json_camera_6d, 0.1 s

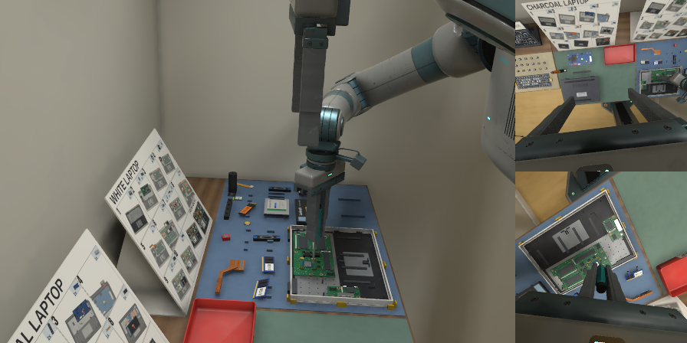R 131 139 1283, -3 92 39, -65 28 -71, 19. L 61 -70 745, -3 92 39, 0 -39 92, 128. Base. Camera 736, 3 -92 -39
{"right": {"position": [0.131, 0.139, 1.283], "rotation": [0.758, 0.276, -0.591, -0.652, 0.275, -0.707], "gripper": 0.019}, "left": {"position": [0.061, -0.070, 0.745], "rotation": [-1.000, -0.028, -0.008, 0.003, -0.389, 0.921], "gripper": 0.128}, "base": [0.000, 0.000, 0.000]}

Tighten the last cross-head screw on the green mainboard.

{"right": {"position": [0.138, 0.129, 1.301], "rotation": [0.984, 0.097, -0.151, -0.177, 0.376, -0.909], "gripper": 0.000}, "left": {"position": [0.061, -0.070, 0.745], "rotation": [-1.000, -0.027, -0.008, 0.003, -0.389, 0.921], "gripper": 0.128}, "base": [0.000, 0.000, 0.000]}
